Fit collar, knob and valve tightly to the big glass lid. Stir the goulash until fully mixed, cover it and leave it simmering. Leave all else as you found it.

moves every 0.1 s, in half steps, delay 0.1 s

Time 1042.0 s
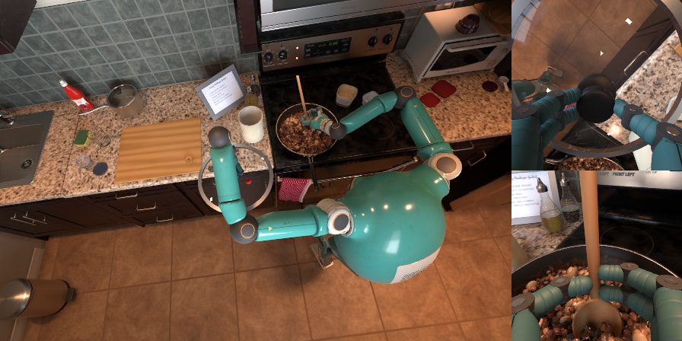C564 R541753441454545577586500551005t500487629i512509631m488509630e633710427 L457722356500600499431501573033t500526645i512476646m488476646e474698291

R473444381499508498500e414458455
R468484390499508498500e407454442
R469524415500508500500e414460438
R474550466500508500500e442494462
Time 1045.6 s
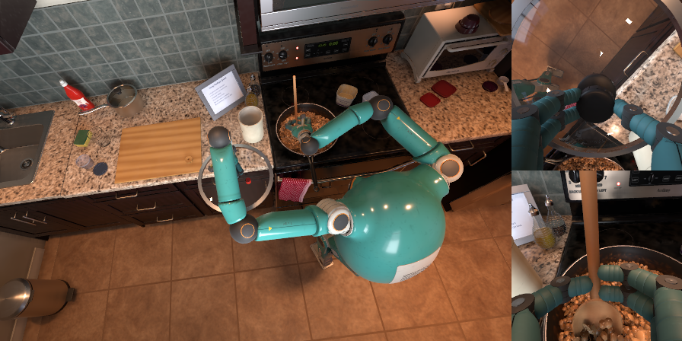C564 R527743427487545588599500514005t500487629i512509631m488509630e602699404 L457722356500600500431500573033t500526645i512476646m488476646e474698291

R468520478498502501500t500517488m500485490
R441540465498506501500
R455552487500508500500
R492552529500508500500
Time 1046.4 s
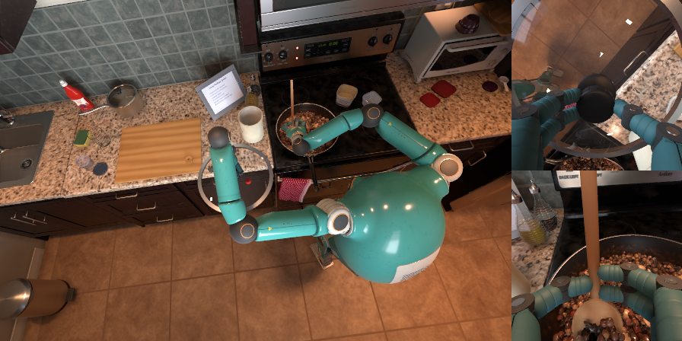C564 R528755439495546589600500506005t500487629i512509631m488509630e603707408 L458722356500600500431500573033t500526645i512476646m488476646e474698291

R578498604500506500500
R583492599500504500500
R581476579500500500500
R576460560500496500500
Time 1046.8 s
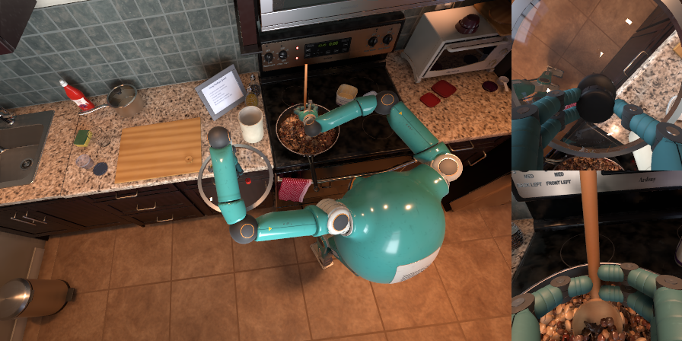C564 R546754462498546589600500502005t500487629i512509631m488509630e621704420 L457722356500600500431500573033t500526645i512476646m488476646e474698291

R563474548500494500500
R551504537500492500500
R528534501500492500500
R502548461500492500500
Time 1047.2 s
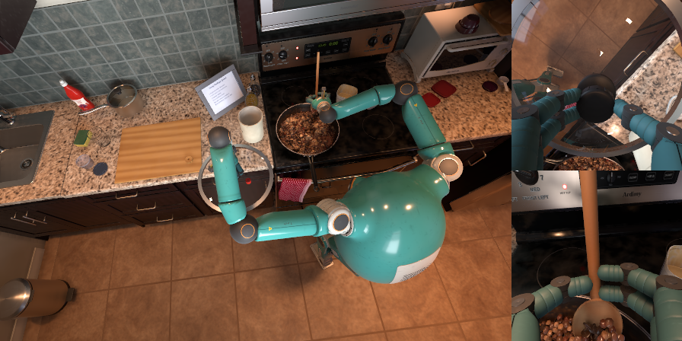C564 R557751471494546589600500506005t500487629i512509631m488509630e633702424 L457722356500600500431500573033t500526645i512476646m488476646e474698291

R471536423500492500500
R450512400500494500500
R440498389500494500500
R441492393500492500500
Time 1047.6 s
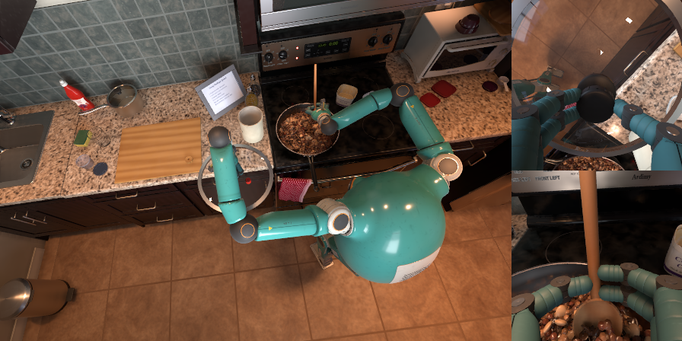C564 R551758453488546588599500513005t500487629i512509631m488509630e623704421 L457722356500600500431500573033t500526645i512476646m488476646e474698291

R440466414500492500500
R440440432500492500500
R441430425500492500500
R448444408500494500500
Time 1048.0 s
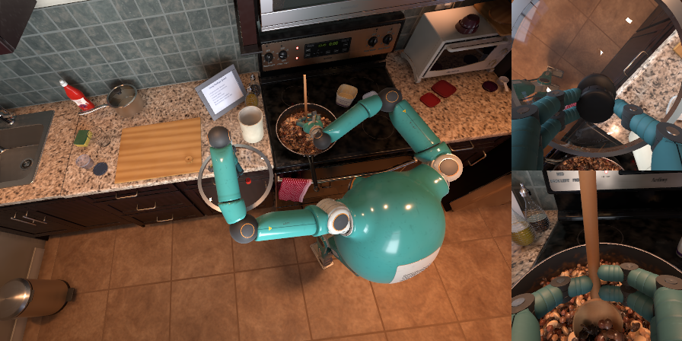C564 R537749435483545588598500519005t500487629i512509631m488509630e612699412 L457722356500600499431500573033t500526645i512476646m488476646e474698291

R464484404500494500500e449472445
R479526416500492500500e457482452
R485550467500492500500e477508482
R487554523498492501500e496526509
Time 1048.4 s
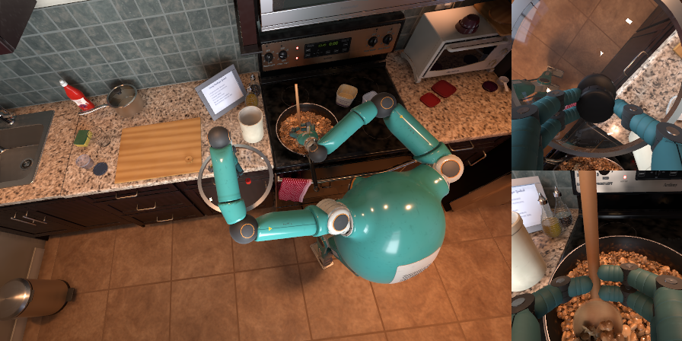C564 R530747417479545587597500523005t500487629i512509631m488509630e604696404 L457722356500600500431500573033t500526645i512476646m488476646e474698291

R497540578498492501500
R510516612500492500500
R517508624500492500500
R518502626500492500500
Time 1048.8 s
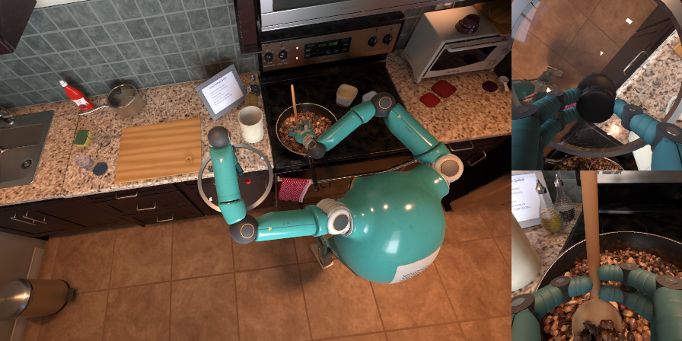C564 R529755430474546585596500529005t500487629i512509631m488509630e608700410 L457722356500600500431500573033t500526645i512476646m488476646e474698291

R514498623500492500500
R510492619500492500500
R511476605500492500500
R515462589501492502500e542488516
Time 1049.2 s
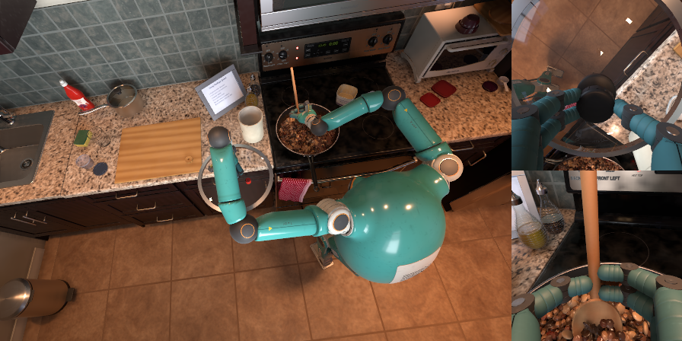C564 R532754461469546583594500535005t500487629i512509631m488509630e622702420 L457722356500600500431500573033t500526645i512476646m488476646e474698291

R514474576501492502500e531494513
R513502561500492500500e527508513
R520534517500492500500
R526546468501492502500
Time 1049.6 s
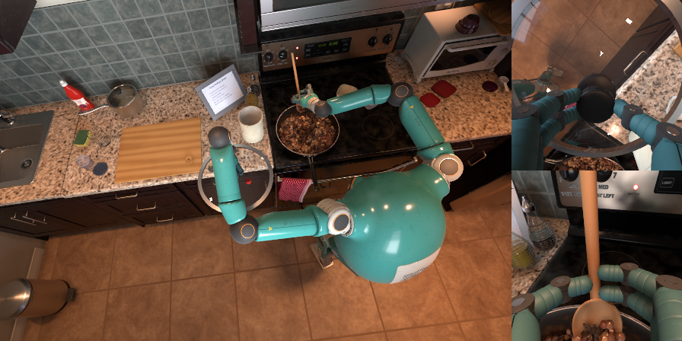C564 R534751475465546581592500540005t500487629i512509631m488509630e627702422 L457722356500600500431500573033t500526645i512476646m488476646e474697291

R527536421500492500500
R526512392500492500500
R521500379500492500500e504476494
R519492380500492500500e497472490
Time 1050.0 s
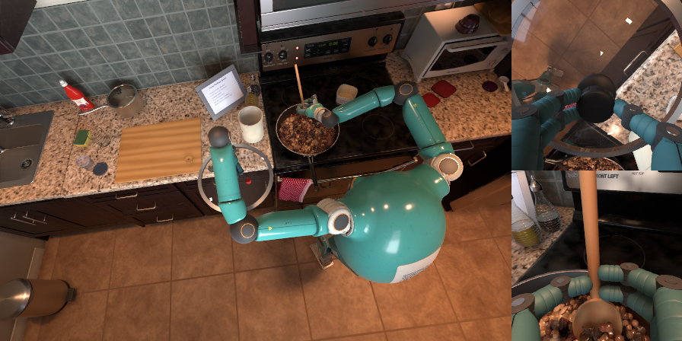C564 R540758457459545579589500546005t500487629i512509631m488509630e633701424 L457722356500600500431500573033t500526645i512476646m488476646e474697291

R506466393500492500500e489464483
R494440409500494500500e484456477
R498432404500494500500e483448471
R514446396499492498500e488450472
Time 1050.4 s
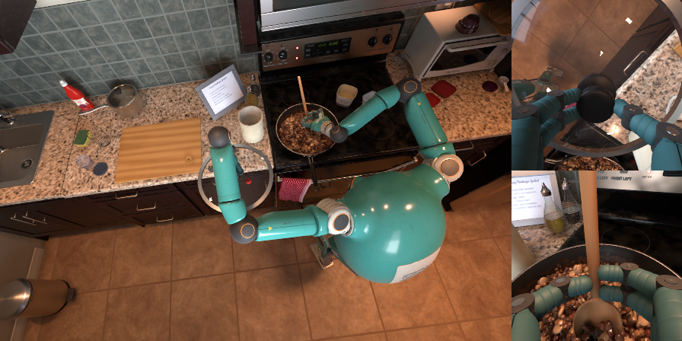C564 R541751437454545577586500551005t500487629i512509631m488509630e631695421 L457722356500600500431500573033t500526645i512476646m488476646e474697291

R531484403499492498500e488472481
R537524423500494500500e483500493
R509550464498494501500e477526503
R473556509498492501500e480536508
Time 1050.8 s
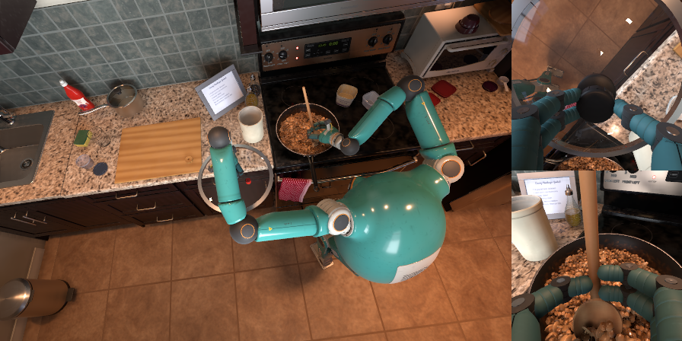C564 R546747416450545574583500556005t500487629i512509631m488509630e628689417 L457722356500600500431500573033t500526645i512476646m488476646e474697291

R448540556500492500500
R438520593500492500500
R435504610500492500500
R436500612500492500500e505522511
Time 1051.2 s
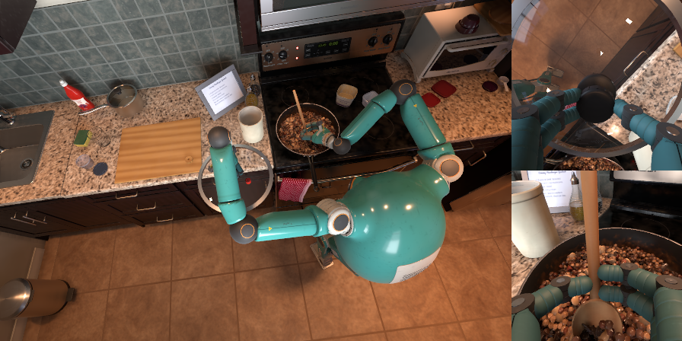C564 R536755426446546571580500560005t500487629i512509631m488509630e626696420 L457722356500600500431500573033t500526645i512476646m488476646e474697291

R432498609500492500500e493518504
R431492603501492502500e482522500
R444474592501492502500e486514498
R456456577501492502500e490498494
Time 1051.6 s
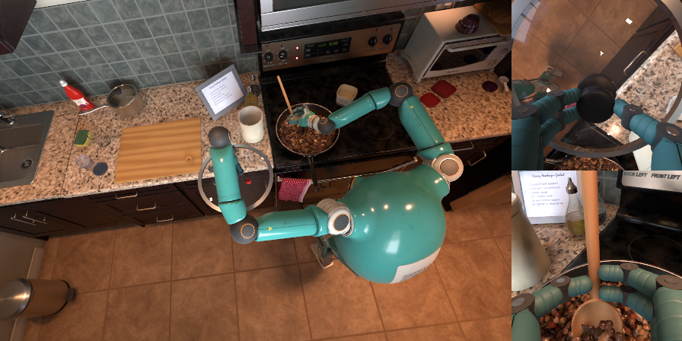C564 R522755449443546568577500564005t500487629i512509631m488509630e625701421 L457722356500600499431500573033t500526645i512476646m488476646e474698291

R476466546501494502500
R494488514
hold
hold
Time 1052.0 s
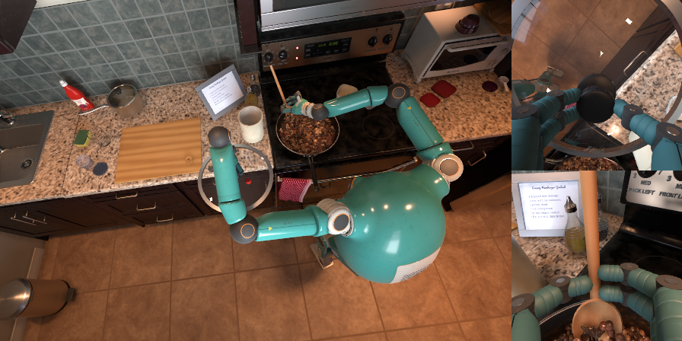C564 R516749460440546566574500567005t500487629i512509631m488509630e623701420 L457722356500600500431500573033t500526645i512476646m488476646e474698291

hold
hold
hold
hold
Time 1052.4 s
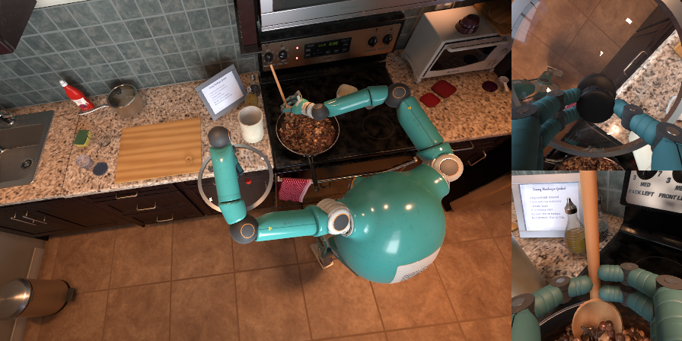C564 R516749460440545566574500567005t500487629i512509631m488509630e623701420 L457722356500600500431500573033t500526645i512476646m488476646e474698291

hold
hold
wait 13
R485506523500496500500
R476516541500494500500
